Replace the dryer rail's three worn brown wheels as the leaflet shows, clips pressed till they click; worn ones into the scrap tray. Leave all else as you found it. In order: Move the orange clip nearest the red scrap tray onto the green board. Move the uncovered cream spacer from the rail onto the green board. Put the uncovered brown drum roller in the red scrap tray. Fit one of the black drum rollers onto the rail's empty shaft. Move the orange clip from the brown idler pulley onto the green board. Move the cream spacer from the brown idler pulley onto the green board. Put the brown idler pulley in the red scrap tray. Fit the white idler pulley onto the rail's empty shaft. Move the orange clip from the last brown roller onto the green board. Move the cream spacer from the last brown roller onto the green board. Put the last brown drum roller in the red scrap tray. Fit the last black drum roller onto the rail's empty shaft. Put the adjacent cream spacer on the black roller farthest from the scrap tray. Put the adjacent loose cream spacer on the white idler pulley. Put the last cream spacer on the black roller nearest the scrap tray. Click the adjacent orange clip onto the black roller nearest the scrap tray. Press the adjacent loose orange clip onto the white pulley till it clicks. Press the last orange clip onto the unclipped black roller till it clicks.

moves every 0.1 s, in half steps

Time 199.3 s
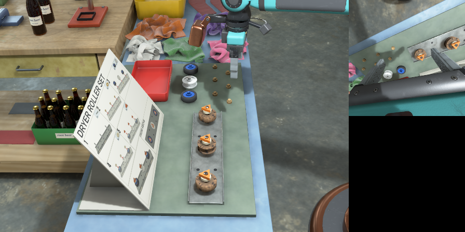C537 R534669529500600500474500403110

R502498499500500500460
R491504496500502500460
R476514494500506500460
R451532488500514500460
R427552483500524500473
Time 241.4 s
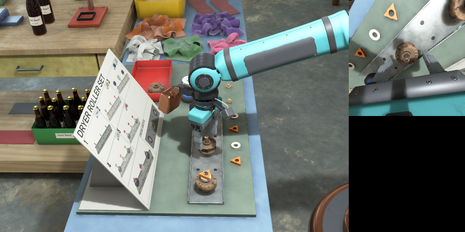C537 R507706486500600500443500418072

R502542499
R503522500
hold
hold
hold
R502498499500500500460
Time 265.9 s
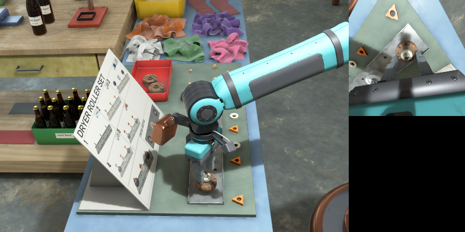C537 R504703449500600500443500418043

R503514500
hold
hold
hold
R503496500500500500460
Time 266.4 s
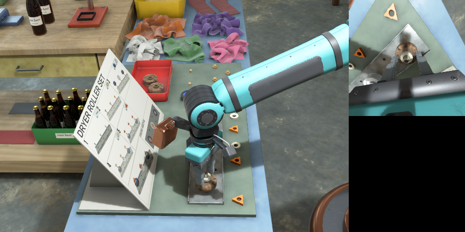C537 R504705449500600500443500418041

R503496500500500500460
R501498502500500500469
R501498502
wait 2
R503478500
R503460500
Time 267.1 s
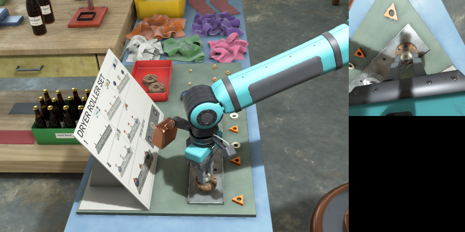C537 R504704449500600500443500418026

R504442502
R507440503
R523452508
R546472514
R571494521
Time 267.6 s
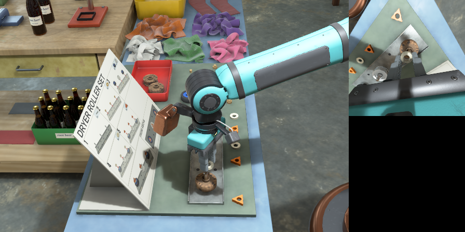C537 R507694450500600500443500418026

R587512527
R586532525
R576548522
R559568518500500500500
R542580512
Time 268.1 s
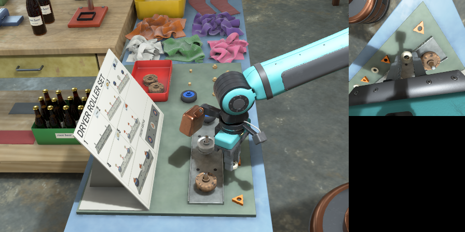C537 R523702454500600500443500418026

R525582507
R512572504
R507554503
R504536502
R503516500
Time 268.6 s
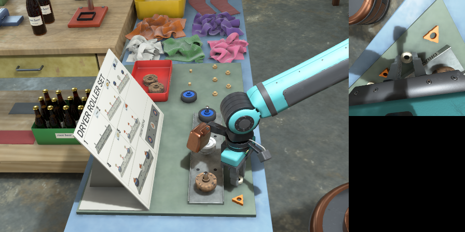C537 R526717455500600500443500418026

hold
hold
hold
R503498500500500500540
R503498500500500500540
R500498500500500500540
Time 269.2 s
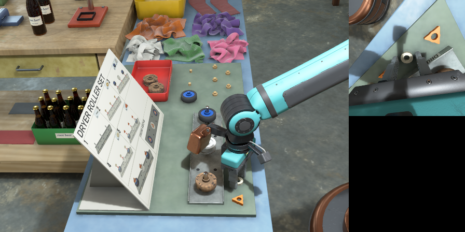C537 R527718455500600500443500418051

R500498500500500500521
hold
R503498500
R503486500
R503464500
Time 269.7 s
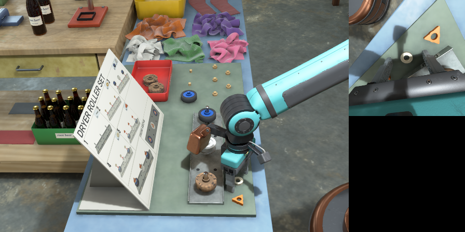C537 R526717455500600500443500418072

R497438500
R488416496
R467412491
R441422482
R420442476
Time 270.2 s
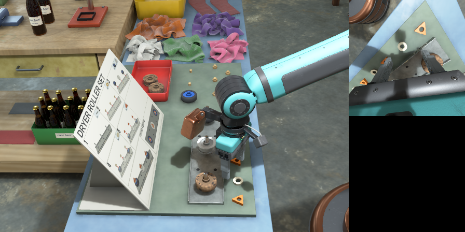C537 R521702454500600500443500418072

R406462470
R413480473
R433496481
R460502489500500503500
R482502495
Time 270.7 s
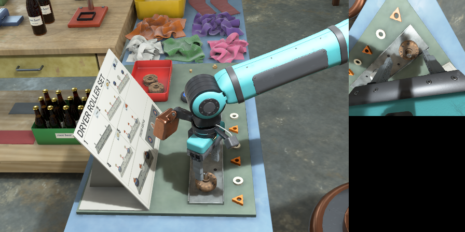C537 R504698449501600500443501418072

hold
hold
hold
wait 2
R503514500
R503532500
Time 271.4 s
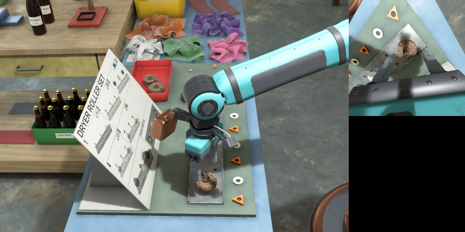C537 R504699449499600500443500418072

R503554500
R501562502
R502556503
R502540503
R504522502
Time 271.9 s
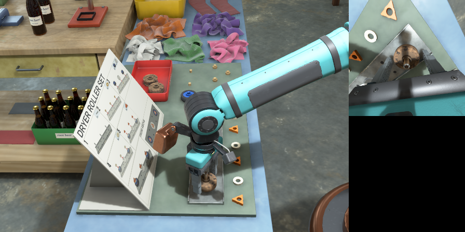C537 R504711449500600500443500418072

R503508500
hold
hold
R503496500500500500460
R503496500500500500460
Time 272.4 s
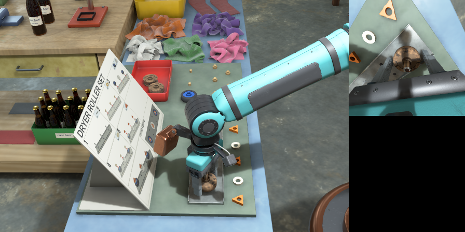C537 R504712449500600500443500418062

R503496500500500500460
R501498502500500500490
R501498502500500500490
R501498502500500500490
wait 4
R503476500
R503452500
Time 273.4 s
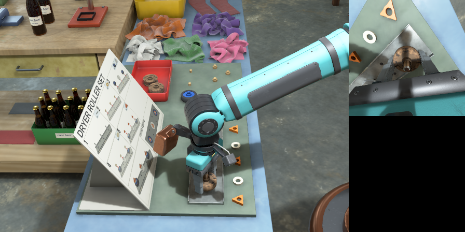C537 R504710449500600500443500418057

R503420500
R501402502
R502408506
R505426514
R514454541
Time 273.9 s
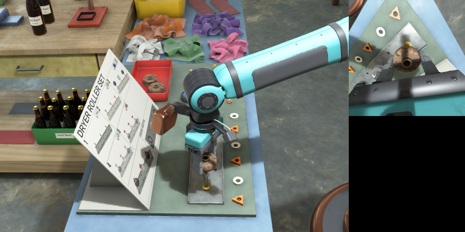C537 R504693450500600500443500418057

R524474573
R529488604
R530494623
R524496632
R520498637
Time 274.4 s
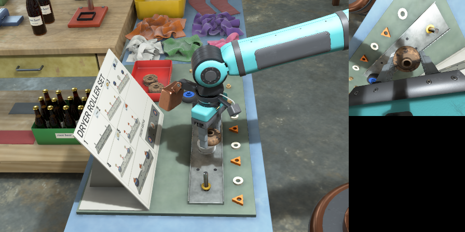C537 R509691473500600499443499418057

R513498637
R506498637
R496498637
R489498637
R483498636
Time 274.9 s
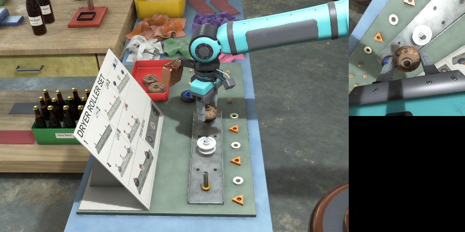C537 R509691503500600499443499418057

R477498635
R470498635
R465500634
R458498632
R452498631
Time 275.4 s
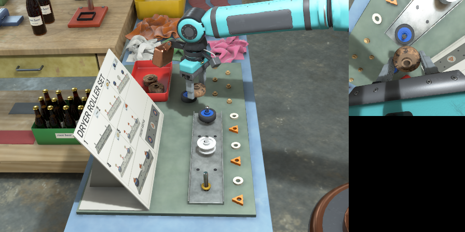C537 R501691532500600499443499418057

R446498628
R441500629
R438500624
R434498622
R430498620
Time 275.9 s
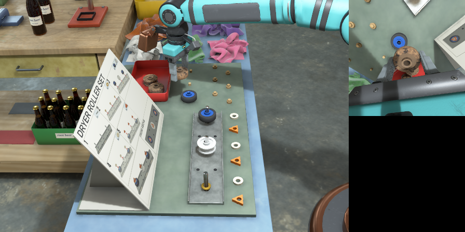C537 R488691560500600500443500418057

R429498618
R425500616
R422498613
R419502610
R419506608
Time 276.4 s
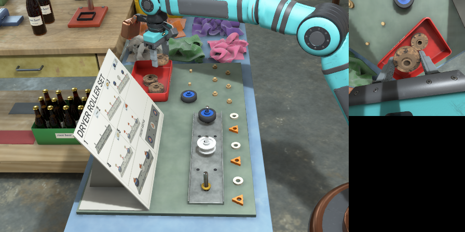C537 R471691586500600500443500418057

R421516599500500500500
R425526591
R438542575
R453552555
R470550531
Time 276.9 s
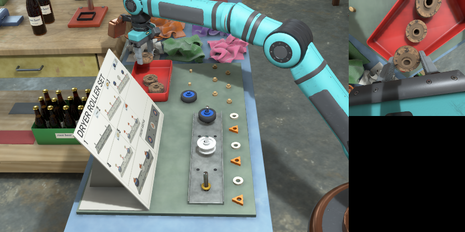C537 R456700603500600499443500418057

R486540515
R495524503
hold
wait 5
R502496496
hold
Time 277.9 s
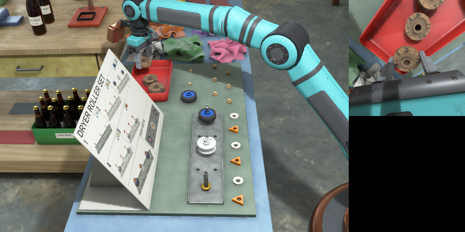C537 R455704604500600500443500418057

hold
hold
R501512494
R500530493
R500548493
R500554497
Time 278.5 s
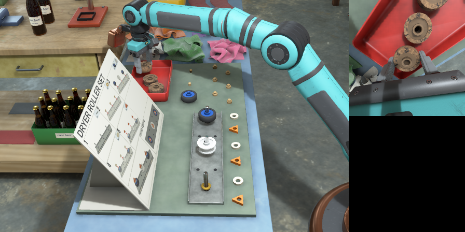C537 R455710604500600500443500418057

R502546499
R502532499
hold
hold
hold
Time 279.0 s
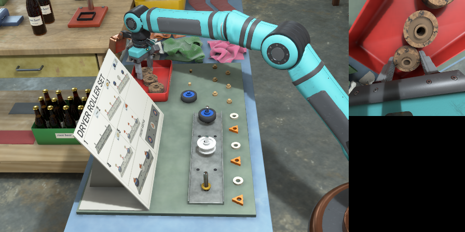C537 R455716604500600500443500418057

R500502497500500500515
hold
hold
hold
R503484498
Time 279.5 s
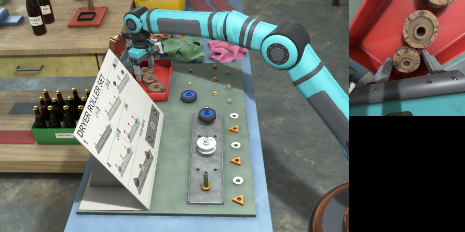C537 R455716604500600500443500418072

R503466498
R502448499
R500436497
R508440490
R522454475
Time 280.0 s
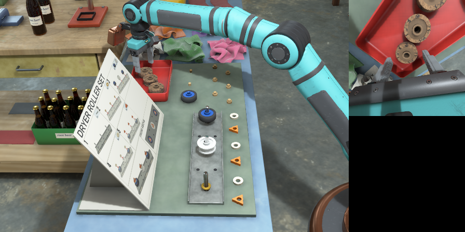C537 R456706603500600500443500418072

R543470453
R564484431
R580492415
R588496407
R591496403
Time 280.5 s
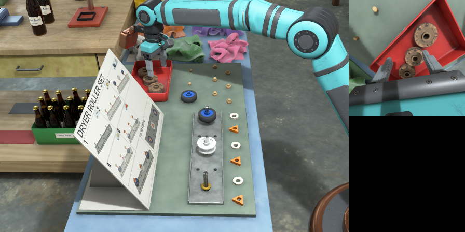C537 R470704587500600500443500418072

R591496403
R591496403
R589496404
R585500409
R576502420
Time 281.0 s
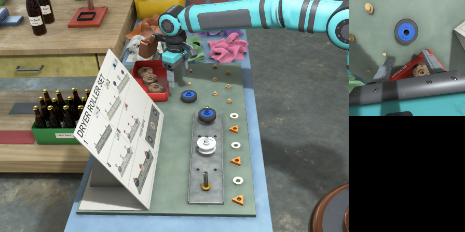C537 R489704567500600500443500418072

R559510437
R537516459
R521518478
hold
hold
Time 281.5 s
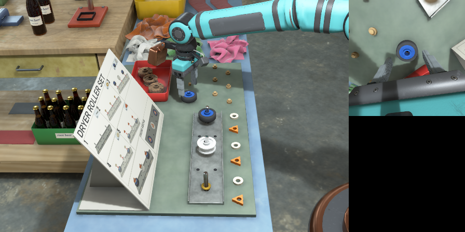C537 R496707560500600500443500418072

hold
hold
R502520496
R501542494
R501554494
R502548496
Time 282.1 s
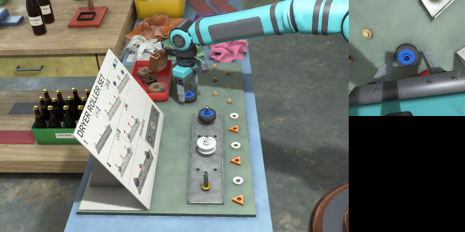C537 R496714560500600500443500418072

R503528498
hold
hold
hold
R502498499500500500460
R502498499500500500460
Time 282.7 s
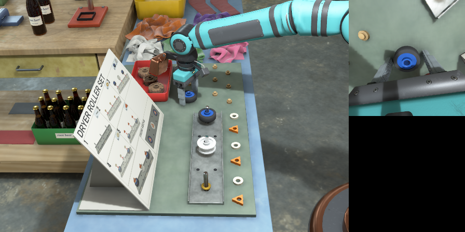C537 R496717560500600500443500418066

R499498498500500500460
R500498497500500500490
R500498497500500500490
R502498499500500500490
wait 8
R502480499
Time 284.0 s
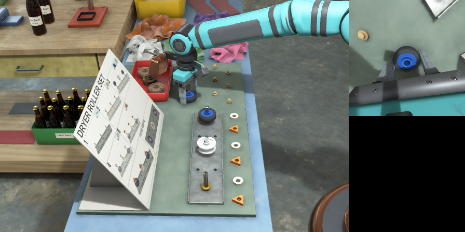C537 R496717560500600499443500418057

R502458499
R502430496
R502416489
R503416469
R504428446
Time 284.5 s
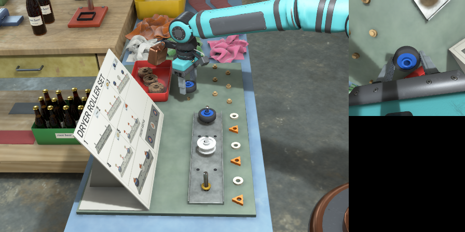C537 R496704558500600499443500418057

R508444417
R509458391
R511474375
R510482368500500500500
R511492365
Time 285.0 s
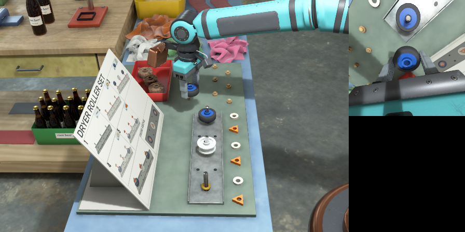C537 R498696536500600500443500418057

R510494364
R510498364
R510498364
R511498365
R511496365
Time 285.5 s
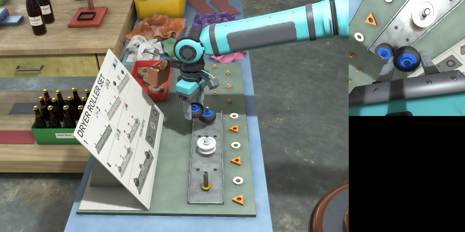C537 R500695506500600501443501418057

R511498365
R510498364
R511498365
R511498365
R511498365
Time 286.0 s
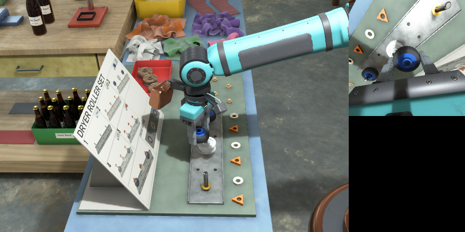C537 R502695477500600501443501418057

R510498368
R510498378
R509498394
R507502422
R506506449
